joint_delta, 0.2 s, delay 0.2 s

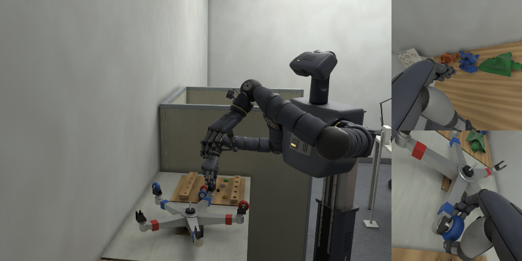R joints -39 32 49 106 83 -80 -68, 249 -493 895, 1 -1 -100, 78 63 1, 41, tips 15 17 124, 24 73 125, 6 73 124, -10 42 56, -22 42 51. L joints 103 32 -73 103 71 -98 66, 543 100 1280, 0 0 -100, -100 0 0, 96, tips 15 12 123, 21 -106 124, 4 -106 125, -13 -107 122, -28 -104 102. Torso joints 791. Base. Camera 1134 1150 1672, -42 -87 -26, -90 43 0

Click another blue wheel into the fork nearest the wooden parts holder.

R496501503505502494508485t503532492i498485497m500486496r500500500l501500501 L502498500497501499499500 T499 B500500500
